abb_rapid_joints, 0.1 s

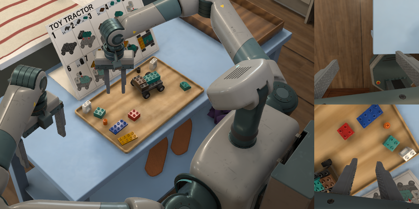R joints 104 33 -106 100 -80 80 -66, 614 -160 87, 0 0 -100, 76 64 0, 42. L joints 111 49 -87 113 -69 102 -113, 517 252 248, 0 0 -100, 0 -100 0, 128. Torso joints 579. Camera -217 749 1358, 39 -55 -74, -79 -61 3
T_ROB_R: MoveAbsJ [104.1,33.0,-105.6,99.9,-79.6,80.4,-65.7], vmax, fine, tool0;
T_ROB_R: g_MoveTo 41.5;
T_ROB_L: MoveAbsJ [111.3,48.7,-86.7,112.9,-69.4,102.0,-113.2], vmax, fine, tool0;
T_ROB_L: g_MoveTo 128.0;
Set_torso [579.5];

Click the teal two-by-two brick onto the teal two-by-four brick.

T_ROB_R: MoveAbsJ [104.3,27.7,-106.9,96.4,-78.3,78.8,-53.9], vmax, fine, tool0;
